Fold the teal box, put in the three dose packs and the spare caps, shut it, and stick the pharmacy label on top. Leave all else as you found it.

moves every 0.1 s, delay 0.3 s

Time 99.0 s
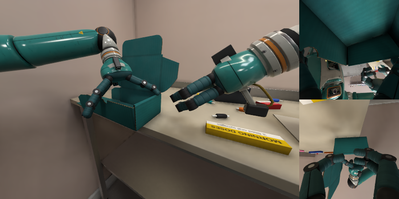C519 R517521308433559546443500418019t500481629i512518630m488518630e617465243 L487526317538580453586487549126t500602625i512397628m488398629e402496307 E522519

hold
R500501501t500500501i500501501m500500501
Rt500489507i500511507m500510507
Rt500462513i500538514m500538514
Rt500435504i500565507m500565507
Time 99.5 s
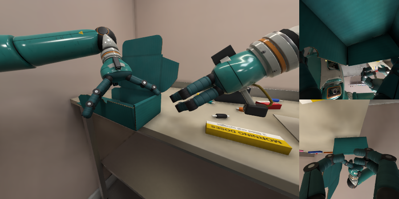C519 R517521308433559545444500417019t500481629i512518630m488518630e617465243 L487526317538580453586488549126t500602625i512397628m488398629e402496307 E522519

Rt500432490i500569492m500569492
Ri500546485m500546485
Rt500479488i500523486m500523486
Rt500492494m500509493
hold
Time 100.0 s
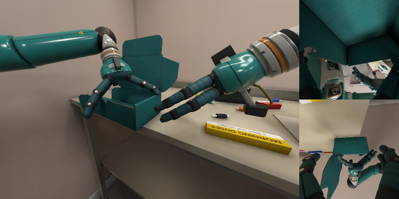C519 R517521308433559545444500417126t500411635i512588639m488588639e617465243 L487526317538580453586488549126t500602625i512397628m488398629e402496307 E522519

R499502502t500503503i500496502m500495503 Lt500493506
R491507506501500502500t500512510i500487509m500487509
R482513510502501504500t500512510i500488508m500487508
R478516512502501504500t500505503i500496503m500496502
R478515513503500504500t500503502i500501498
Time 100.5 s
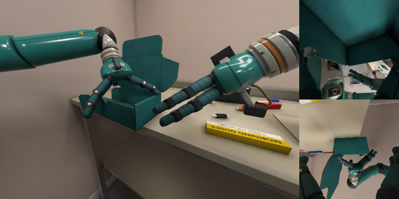C519 R516521308433558546444500417126t500401628i512598631m488598631e617466243 L487526317538580453586488549126t500602625i512397628m488398629e402496307 E522519

R481511512503500503500t500502502i500496503m500497502
R484508511t500510506i500489506m500489506
R486505510501500501500t500501501i500497502m500497502 Lt500492506
R487503509
R488503509500500501500
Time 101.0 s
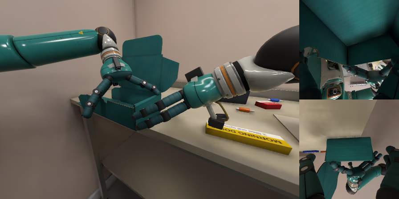C519 R505528314430552549443500418126t500411636i512589637m488589637e611481249 L487526317538580453586488549126t500603625i512397628m488398629e402496307 E522519

R489503509500501501500
R493502506
hold
hold
hold
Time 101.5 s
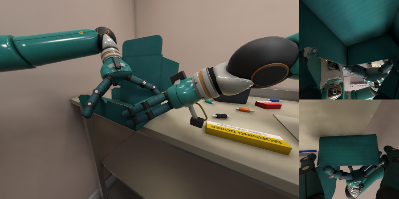C519 R498529318429550549443500418126t500411637i512587638m488587638e605485254 L487526317538580453586488549126t500602625i512397628m488398629e402496307 E522519

hold
Rt500509506i500491506m500492506
Rt500512508i500488508m500489508
Rt500512507i500488507m500487507
Rt500503501i500498500m500496501
Rt500512504i500494501m500492502
Rt500522508i500487504m500486505
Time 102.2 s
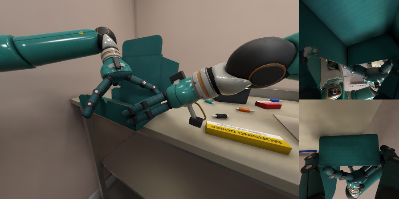C519 R499529319429550550443500418126t500417642i512579644m488582643e604486254 L487526317538580453586488549126t500602625i512397628m488398629e402496307 E522519

Rt500526508i500484505m500484506
Rt500527508i500479507m500479508
Rt500528508i500477507m500478508 Lt500493506
Rm500478507
Rt500528508i500479506m500480507
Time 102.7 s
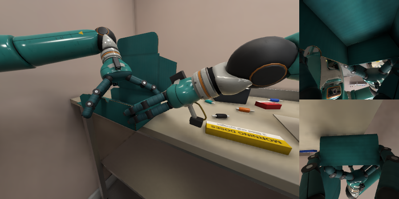C519 R499529319429550550443500418126t500424644i512574645m488575645e605486254 L487526317538580453586488549126t500602625i512397628m488398629e402496306 E522519

Rt500527507i500481505m500483505 L498507499
R498502502500499500500t500525507i500483505m500485505 L498501499t500492507
Rt500523507i500484505m500485505 L498497500
Rt500521507i500484505m500487505 L498495500
Rt500518506i500485505m500488505 L498496500t500494505
Rt500517505i500486504m500489504 L496499501t500496503
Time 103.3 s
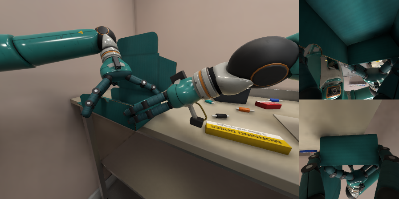C519 R499529318429550550443500418126t500423644i512573647m488575646e605486254 L487526316537580453586489550126t500602626i512397628m488398629e402495307 E522519

Rt500522506i500481505m500484505 L496503502t500498501
Rt500523506 L498507501t500499500
Rm500485505 L499510500t500499500
Rt500519506i500484504m500489504 L499512500t500499500
Rt500516506i500486504m500491504 L499513501t500499501
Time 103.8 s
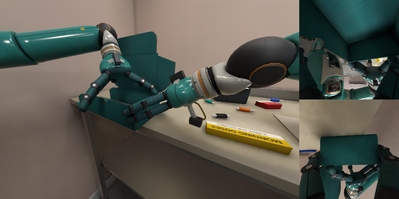C519 R498529319429550549443500418126t500423644i512573647m488575645e604485254 L485524317534580451586494550126t500598629i512397628m488398629e403494308 E522519

Rt500515505i500488504m500493503 L499513502
Rt500514505i500489504m500493503 L499513501t500498502
Rt500516506i500487504m500491503
Rt500521507i500483505m500488505
Rt500523507i500482505m500487505
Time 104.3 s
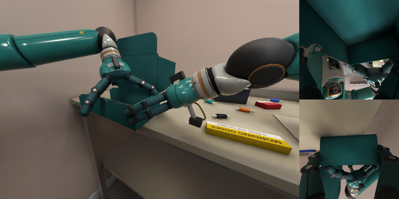C519 R498529319429550549443500418126t500422644i512572647m488575646e605485254 L486526317537580452587490549126t500602625i512397628m488398629e402495307 E522519

Rt500522507
Rt500523507i500481505 L499507501
Rt500522507i500482505 L499503501
L499501501
Rt500521507m500488504 L498500501
L497501499
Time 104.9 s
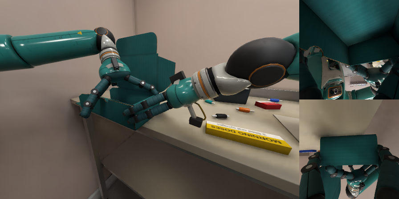C519 R498529319429550549443500418126t500422644i512572647m488575646e605485254 L486526317538580453586488549126t500602625i512397628m488398629e401495306 E522519

L495502497t500498502
Rt500522507i500481505 L493503496
L491503494
Rt500520506m500490504 L491503494
L492503494t500497503
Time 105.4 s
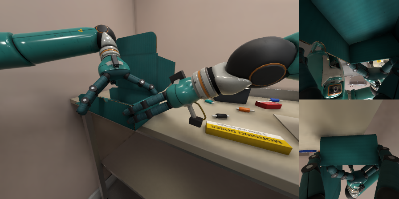C519 R498529318429550549443500418126t500423644i512572647m488575646e604485254 L485525316535580451587492550126t500602625i512397628m488398629e401494307 E522519

Rt500522506i500480505m500489504 L494503495
Rt500523507i500479506m500487505
Rt500522507 L500503499t500497502
Rm500488504 L501506500
L502508500
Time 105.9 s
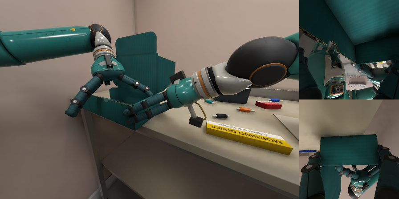C519 R498529318429550549443500418126t500423644i512572647m488576645e605485254 L481525313534580451586494551126t500602626i512397628m488398629e397493304 E522519

L502510501
Rt500521507i500479505m500490504 L502510500
Rt500520506i500480505m500492503
Rt500518506i500481505
Ri500482505m500493503 L501507499
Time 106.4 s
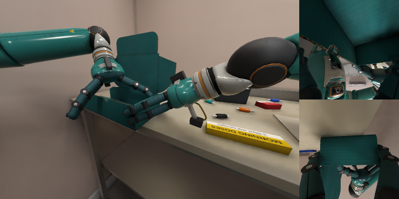C519 R499529318429550549443500418126t500422644i512572647m488575646e605485254 L481527314536580452586492551126t500602625i512397628m488398629e397494304 E522519

Rt500524507i500477505m500488504
Rt500520506i500480505m500491503 L501505500
Rt500525507i500477505m500488504 L500503500
Rt500521507i500479506m500491504 L500501500t500496503
Rt500518506i500480505m500493503 L500498500
Rt500516506i500482505m500494503 L501498500
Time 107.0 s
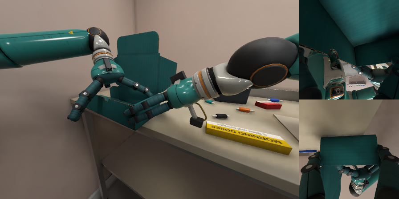C519 R499529318429550549443500418126t500422644i512572647m488575645e605485254 L481527314537580453585490551126t500602625i512397628m488398629e397494304 E522519

Rt500519506i500480505m500491503
Rt500523507i500477506m500488505
Rt500524507i500476506 Lt500498502
Rt500523507i500477506m500489504
Ri500476506 L500496499t500495505i500506504m500506504
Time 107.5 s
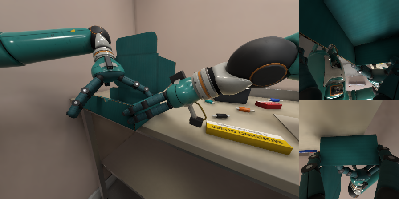C519 R498529318429550549443500418126t500422644i512573647m488576645e605485254 L481526314535580451586494551126t500601626i512397628m488398629e398494304 E522519

Rt500522507i500477506m500489504 L497488500
Rm500490504 L496482502499498502500t500495504i500506503m500506503
Rm500491503 L497481503499493503500t500494505i500505503m500505503
L499485503499490504500i500506503m500505503
Rt500523507i500476506m500490504 L500490503498488505500t500496504i500505504m500505504
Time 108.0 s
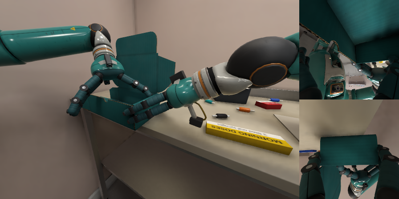C519 R498529318429550549443500418126t500423644i512572647m488575646e605485254 L480524314534580451586495551126t500598629i512402631m488402632e398492305 E522519

Rt500522507 L501493502498488505500t500495504i500505504m500505503
Rt500520506i500478505m500493503 L501494502499488505500t500494504i500506504
Rt500522506i500477505m500491503 L501495502499488504500t500493505i500507505m500507505
Rt500523507i500476506 L501495502498487504500i500506504m500505503
Rt500522507 L502495502498487505500t500495503i500505503m500505503
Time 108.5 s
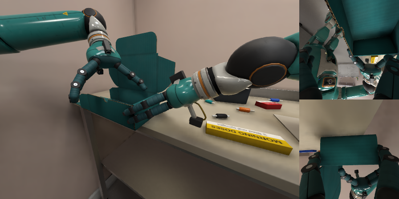C519 R498529318429550549443500418126t500423644i512572647m488575646e605485254 L480516315537581455575502566126t500591635i512409636m488410636e396487305 E522519

Rt500520506i500477505m500492503 L502495502499488505500t500495503i500506503m500505503
Rt500518506i500479505m500493503 L501495502499488504500t500495503i500505503
Rt500516506i500481505m500494503 L501495502498487504500m500503502
Rt500515506i500483505 L502496502498488505500t500497502i500503502m500503502
Rt500518506i500482505m500492503 L503496502499488505500t500497502i500504503m500503503
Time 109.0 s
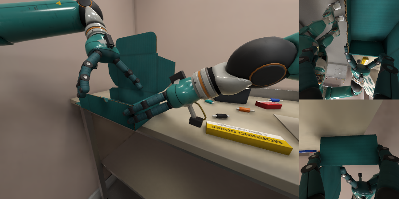C519 R498529318429550549443500418126t500423644i512572647m488575645e605485254 L481513317539584462557510581126t500582641i512418642m488417641e394483304 E522519

Rt500523507i500478506m500489504 L503496502499488505500t500497502i500504503m500503503
Rt500524507i500477506m500488504 L502496501498488504500t500496502i500505502m500505503
Rt500524507i500476506 L503496501498488504500t500496501i500508501m500509502
Rt500525507i500475506m500488504 L503497501499487505500t500496500i500506500m500509501
Rt500522507i500476506m500491504 L504497501499488505500i500504500m500504500
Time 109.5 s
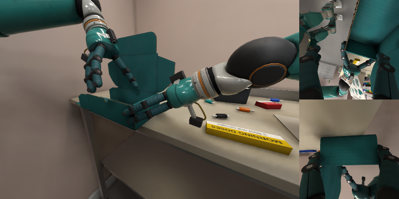C519 R498529318429550549443500418126t500422644i512572647m488575646e605485254 L482511318540586469535517592126t500578644i512423646m488421644e393479305 E522519

Rt500520506i500477505m500492503 L504497501499488504500t500498500i500504500m500505500
Rt500519506i500478505m500493503 L505498501498488504500t500496500i500505500m500505500
Rt500523507i500475506m500489504 L505499501498488505500t500495500m500505500
L505499501499488505500t500495500i500504500m500505500
L506500500499488505500t500496500i500504500m500505500
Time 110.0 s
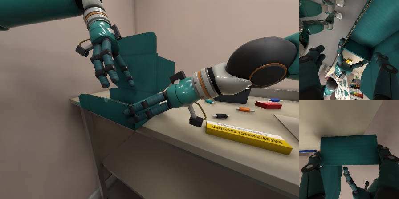C519 R498529318429550549443500418126t500423644i512572647m488576646e605485254 L484509318539589476511521597123t500572645i512433647m488431647e394476305 E522519

L506500500499488505500t500497500i500504500m500505500
L506500501499487504500t500497500i500504500m500505500
L507500501499487504500t500496500i500504500m500505500
L507500500498488505500t500496500i500504500m500505500
L507500500498488505500t500496500i500504500m500505500
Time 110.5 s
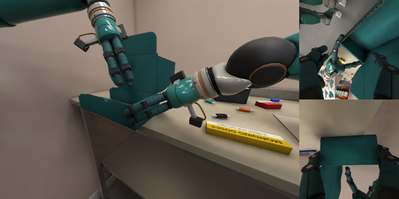C519 R498529318429550549443500418126t500423644i512572647m488575646e605485254 L487508318535592482487524596108t500565646i512440647m488440647e397475308 E522519

L508501500499488504500t500496500i500504500m500505500
Ri500474506m500490504 L507501500499488504500t500496500i500504500m500505500
L507500501498488505500t500496500i500504500m500505500
L507500501498488505500t500496500i500504500m500505500
L507501500499487505500t500496500i500505500m500505500
